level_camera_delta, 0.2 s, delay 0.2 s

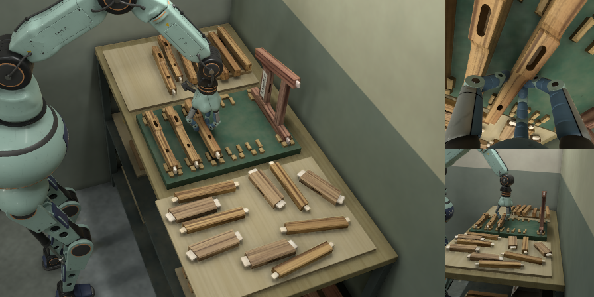R 25 1248 1297, -2 100 -3, 93 3 38, 16, tips 0 -26 146, 6 10 141, -5 10 141. Base. Camera 1315, 5 72 69, 100 -7 0

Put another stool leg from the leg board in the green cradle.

R499511503500500500485t500532482i486478484m512477485 B500500500
